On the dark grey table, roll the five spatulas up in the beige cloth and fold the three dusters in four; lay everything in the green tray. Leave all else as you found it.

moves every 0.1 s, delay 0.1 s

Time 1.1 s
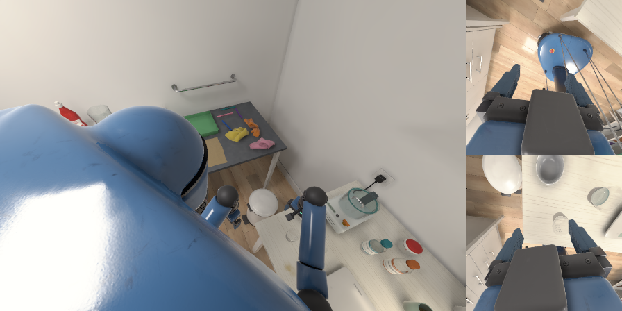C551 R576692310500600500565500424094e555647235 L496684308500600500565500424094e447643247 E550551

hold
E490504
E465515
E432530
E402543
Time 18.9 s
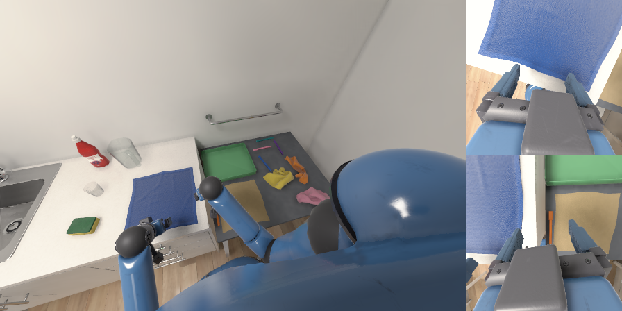C550 R473667336482591538591500542094e538655272 L423669299481589541591500542094e450654206 E475550

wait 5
R502503499498500500460 L492501496499497499500
R505507499496501501460 L482502492498493499500
R508511498494502502460 L472504489497489499500
R509514497493502502500 L464505486497486498500
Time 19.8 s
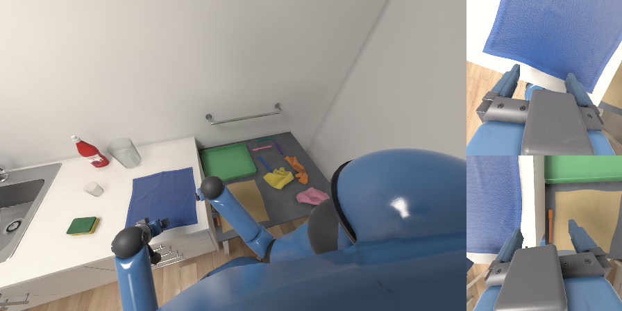C550 R474668335482592536591502541094e538655272 L419669298480590539589499547094e451654207 E475550

R510515497493502502500 L461505484497485497500
R510515497492502502460 L461505483496485498500
R510515497492502502460 L462505483496485498500
R509514498492502502471 L463506481496485497500
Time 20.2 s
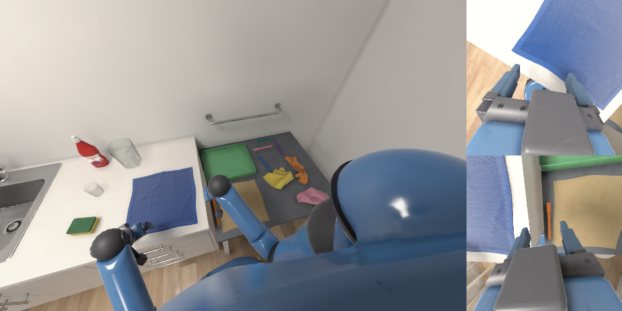C550 R478675334480595526592509538056e541655270 L403672291476593529576499565094e452655212 E475550

R507514497493501502500 L468509476496486496500
R504513496493501502500 L474512470496488496500
R502512495493501502500 L476513467496489496500
R501512496494501501500 L476513466496490495500
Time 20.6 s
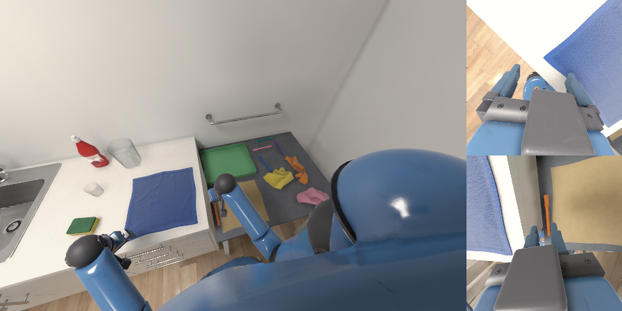C550 R481681333477596515593517534027e543655268 L388676280477595519561499579094e451655216 E475550

R501513496494501501500 L476513467496490495500
R501513496493501502500 L476514468496489495500
R501513496493501502500 L477513468496489495500
R501512497494501502500 L477513467496490495500
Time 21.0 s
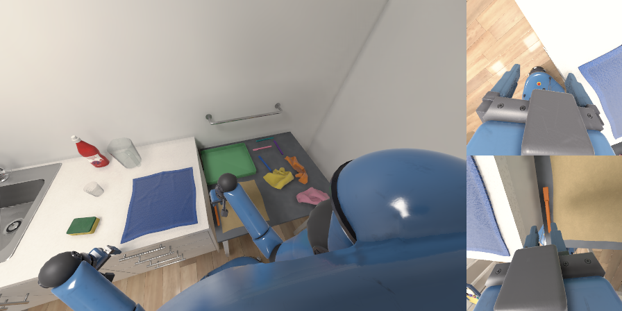C550 R481687331475597506593522531027e543655268 L378682266483598511548499588094e450655219 E475550

R501512497495501501500 L480513466497490495500
R501512498496501501500 L483513464498489495500
R500512499496500501500 L485513463498489495500
R499512499497500500500 L487513463498490495500
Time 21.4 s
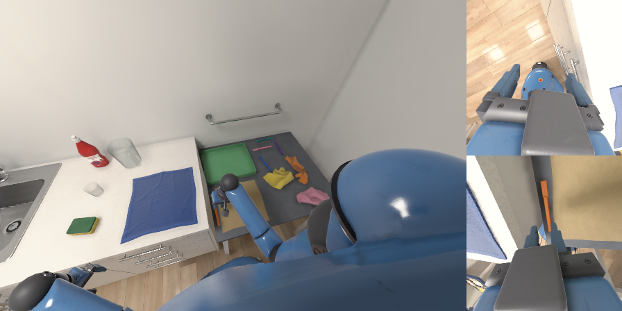C550 R482693330473596498592527527027e543655268 L369688251490599505533499594094e446655222 E475550

R499511499497501500500 L487513463498490495500
R499511499497501501500 L487513464498490495500
R499509499 L490511470498492496500
R500507499499500500500 L493507479498494498500
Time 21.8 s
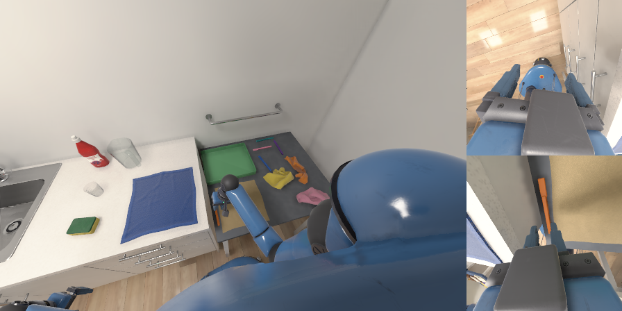C550 R481698329472596494592529525027e543655269 L363694234498600501518499598094e441655222 E475550

R500503500499500500500 L497503489499497499500
hold
hold
hold
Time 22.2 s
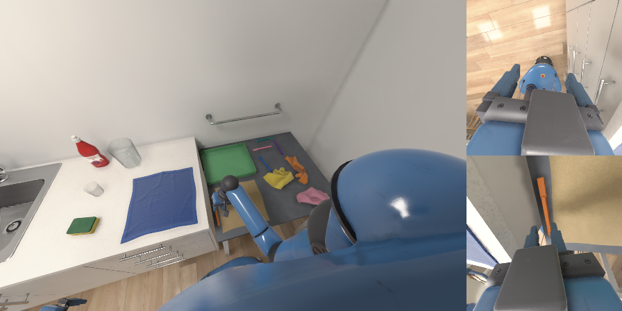C550 R481700329472596492592529525027e543655269 L361696228500600500512500599094e439655222 E475550

R497514500501500497496
R494528500502500494500
R494533500502500494500
R495530500501501496500
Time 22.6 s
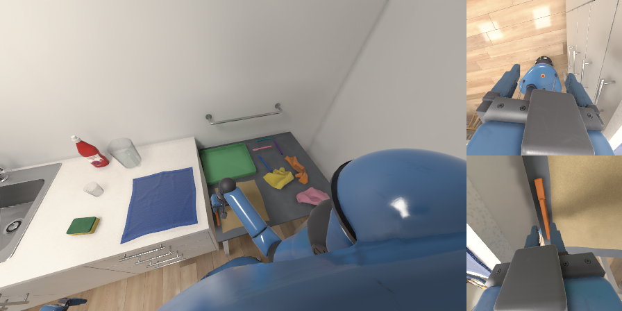C550 R480706329476597494594525525023e542655270 L361696229500600500513500599094e439655222 E475550

R497518500
L500500500
R500500500
hold
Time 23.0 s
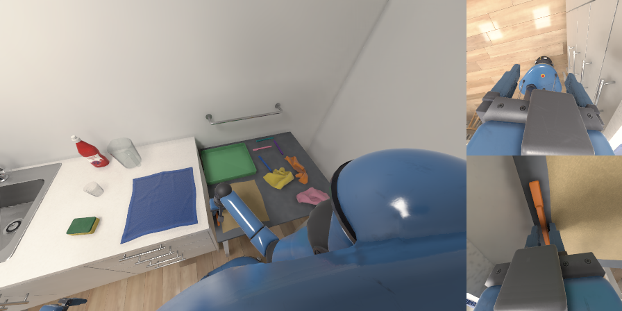C550 R478714329480598494595521524023e541655271 L361696229500600500513500599094e439655222 E475550

hold
R500501500
R500502500
R500503500
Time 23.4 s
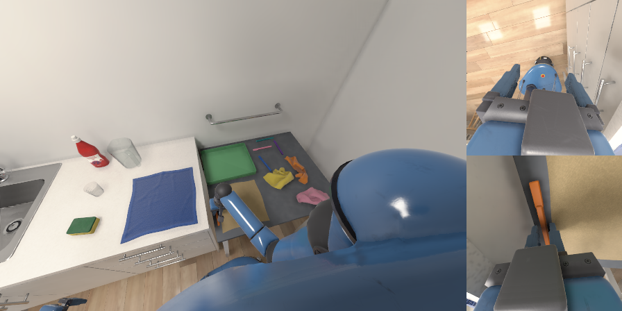C550 R478715329480598495595521524023e541655271 L361696229500600500513500599094e439655222 E475550

R500503500
R500503500
R500503500
R500503499
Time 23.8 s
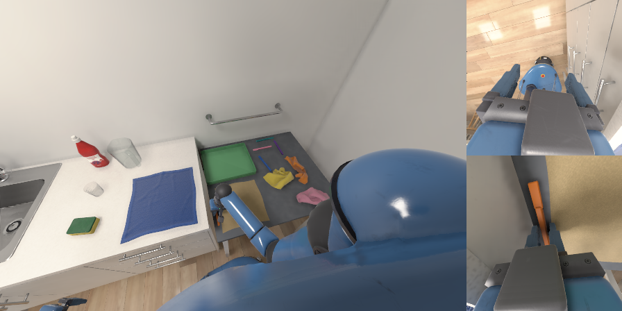C550 R478716329480598495595521524022e541655271 L361696229500600500513500599094e439655222 E475550

R500500500
hold
hold
hold
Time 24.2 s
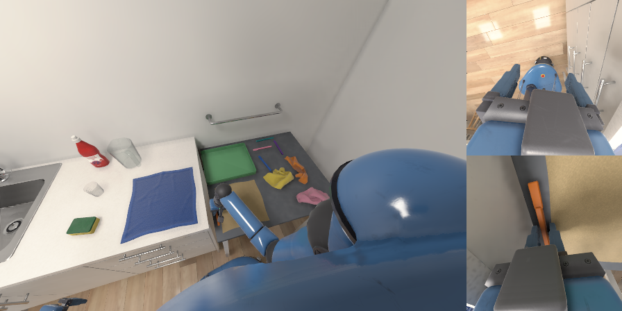C550 R478716330480598495595521525022e541655271 L361696229500600500513500599094e439655222 E475550

hold
hold
R500500499500500500497
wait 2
R500500500500499500497
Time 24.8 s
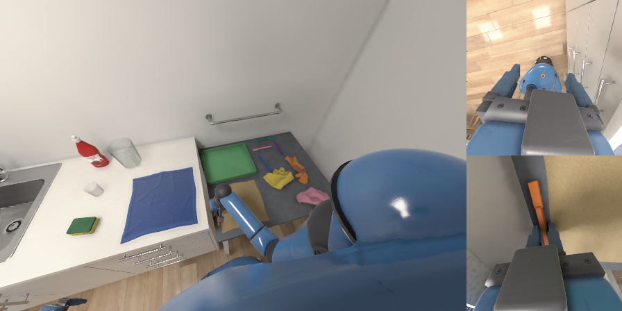C550 R478716329480598495595521524020e541655271 L361696229500600500513500599094e439655222 E475550

hold
R500499500500500500497
hold
R500500500500500500497
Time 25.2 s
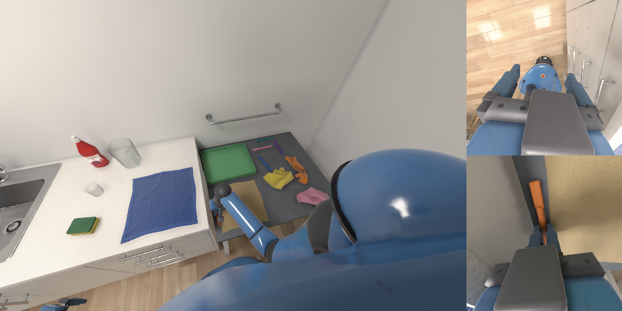C550 R478716329480598494594521525013e541655271 L361696229500600500513500599094e439655222 E475550

hold
R500500500500500500497
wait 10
R503493502
R506485503501501499500
R511482507501505498500
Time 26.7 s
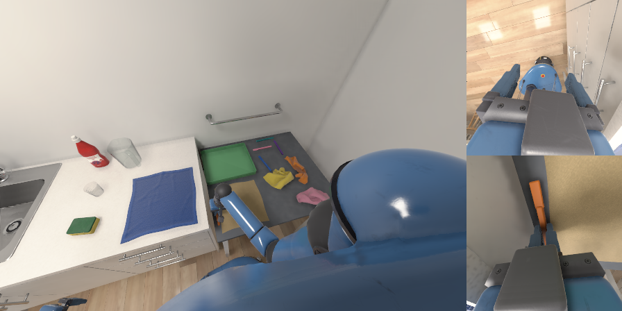C550 R479715330480598494594521525012e541655271 L361696229500600500513500599094e439655222 E475550

R514484510500509497500
R516487513500512496500
R517489515500514495500
R517491515500516495500
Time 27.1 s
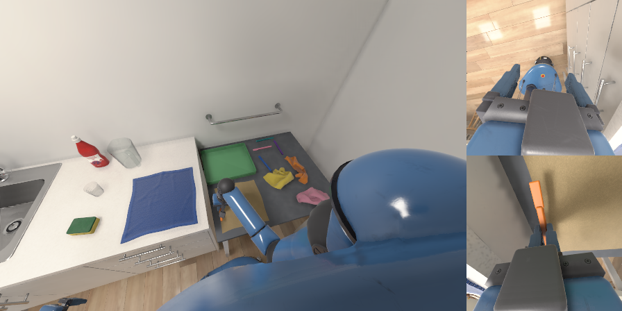C550 R484708334483599497598517513012e541655271 L361696229500600500513500599094e439655222 E475550

R517492515501516495500
R515493514501515496500
R513495512500515497500
R510499511499516497500
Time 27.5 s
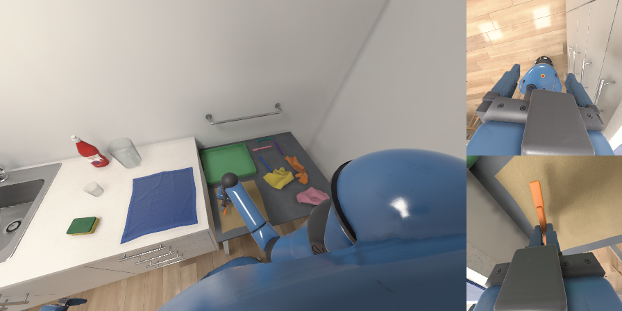C550 R492704340490599501599510490012e541655273 L361696229500600500513500599094e439655222 E475550

R507502510499516498500
R506503510500516499500
R506502510500515499500
R506502509499515499500
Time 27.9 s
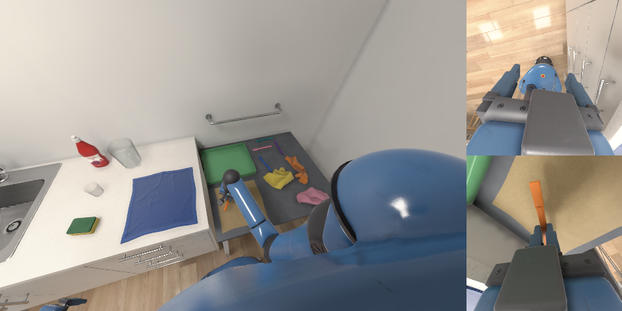C550 R495705345493600502594507466012e540655275 L361696229500600500513500599094e439655222 E475550

R506502509499516499500
R506502509499516499500
R506502509499516499500
R505502510500516499500
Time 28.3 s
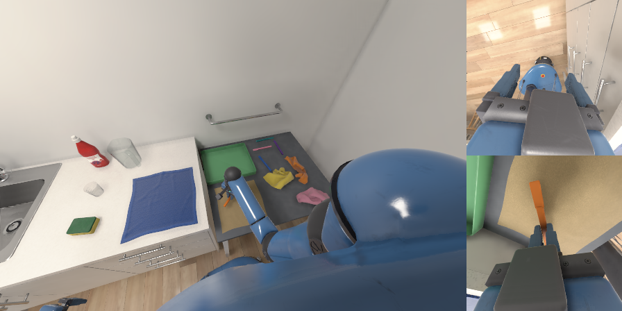C550 R498706349495600502583505444012e539654278 L361696229500600500513500599094e439655222 E475550

R505502510500516499500
R506503509499516498500
R507502509499515498500
R506502510500515499500
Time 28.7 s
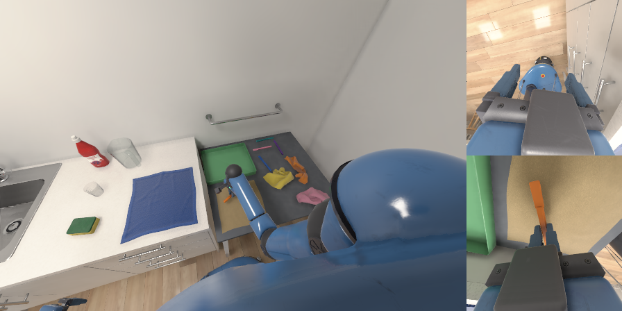C550 R501707353498600502566503425012e537654281 L361696229500600500513500599094e439655222 E475550

R506502509500516499500
R506503509499516499500
R506503509499516499500
R506509509500516500500
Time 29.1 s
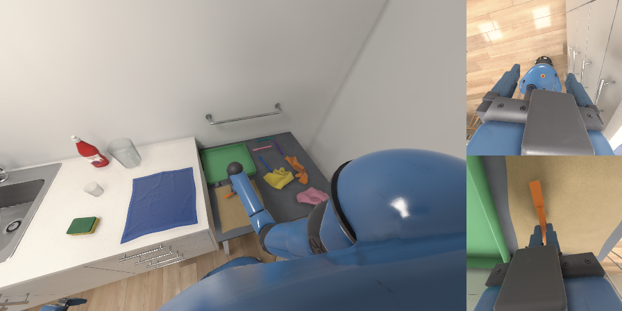C550 R503708358500600501547501411012e537653284 L361696229500600500513500599094e439655222 E475550

R506515508500515500500
R505516506500510500500
R503513503500505500500
R501508501
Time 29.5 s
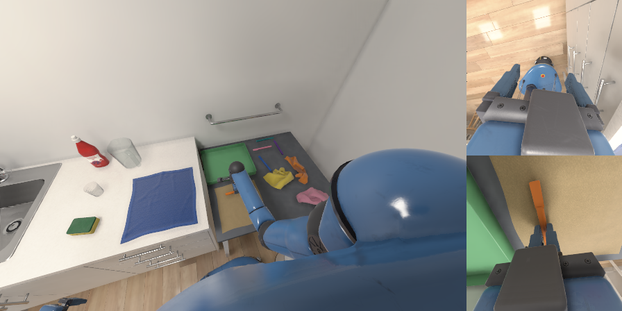C550 R506714361500600500527500404012e536652287 L361696229500600500513500599094e439655222 E475550

hold
hold
R500500499500500500510
hold
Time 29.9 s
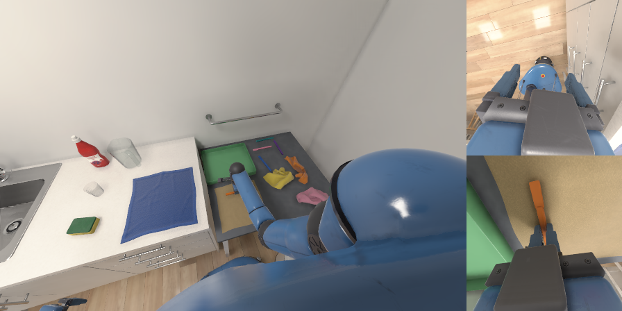C550 R506716361500600500525500403012e536652288 L361696229500600500513500599094e439655222 E475550

hold
hold
hold
R500500500
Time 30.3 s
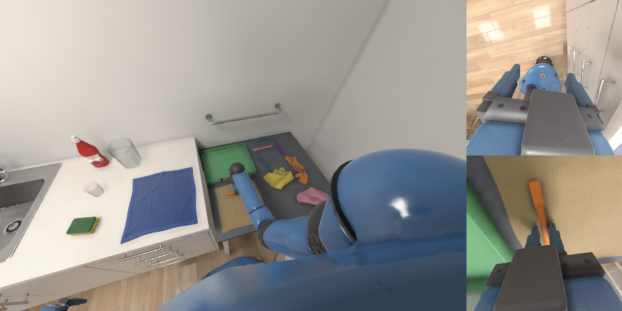C550 R506716361500600500525500403022e536652287 L361696229500600500513500599094e439655222 E475550

hold
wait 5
R500490500500500500506
R500481501500499500500
R504477503500496500500
